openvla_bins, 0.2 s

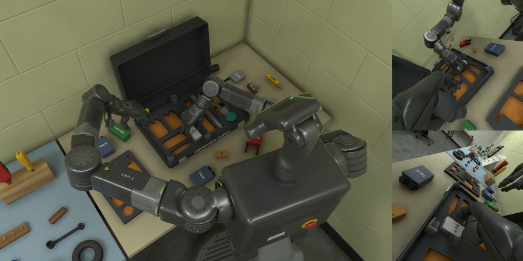R -12 4 1491, 0 57 82, -81 48 -33, 31, tips 15 22 124, 24 69 125, 6 69 125, -10 42 56, -22 42 51. L -228 -17 1370, 0 57 82, -94 29 -20, 44, tips 15 -17 125, 24 -76 125, 6 -76 125, -10 -40 66, -22 -40 59. Base. Camera 1268, 0 -57 -82

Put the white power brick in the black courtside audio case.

128 127 127 128 128 128 93 128 126 128 128 130 128 128 130 128 128 128 128 128 128 128 128 128 128 128 128 128 116 128 128 128 128 128 128 128 128 128 128 128 128 128 128 128 128 128 128
